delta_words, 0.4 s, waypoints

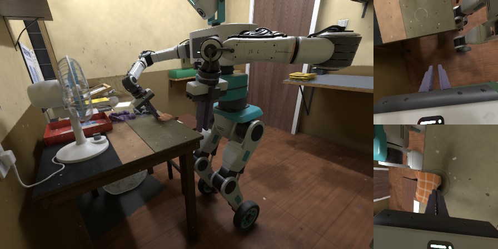R -207 357 1033, 42 87 27, -73 50 -46, 3. L 41 251 578, -12 98 16, 86 2 51, 16. Base. Camera 1134, -2 38 93, 100 6 0

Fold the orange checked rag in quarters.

R right 1 away 1 tipnear 1 tipleft 1 open 13 L right 0 cw 1 B499500500
